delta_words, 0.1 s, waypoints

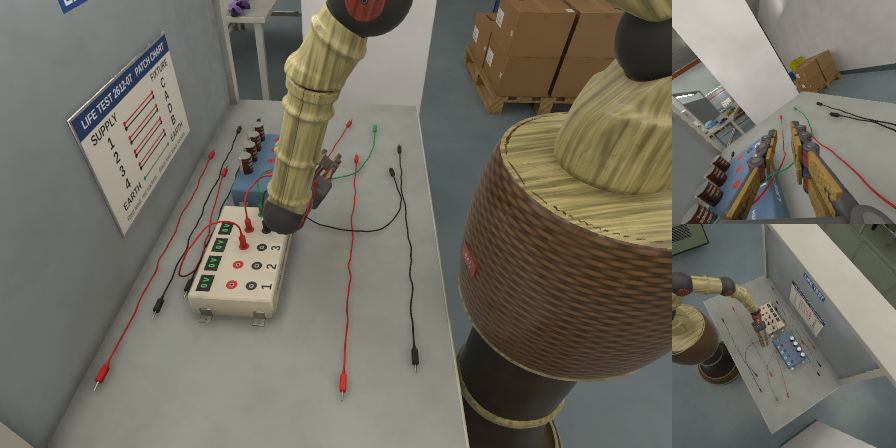R -19 583 862, 28 19 94, 80 49 -34, 22. Base. Camera 730, 0 68 73, 100 0 0

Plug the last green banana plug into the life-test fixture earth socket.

R right 14 down 1 away 35 tipnear 2 cw 12 tipleft 7 B500501500
